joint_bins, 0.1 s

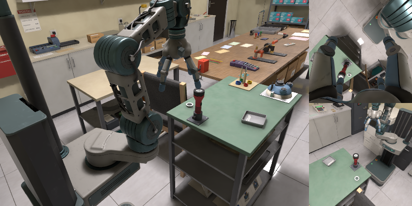R joints 59 -61 -20 99 0 101 -88, 360 -135 366, 0 0 -100, 0 100 0, 160, tips 0 -93 158, 93 0 158, 0 93 158, -93 0 158. Torso joints 585. Base. Camera -244 -586 690, 62 60 -49, 67 -74 -6

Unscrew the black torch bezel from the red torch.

128 128 127 128 128 128 128 255 128 128 128 128 128 128 128 128 128 128 128 128 128 146 128 128
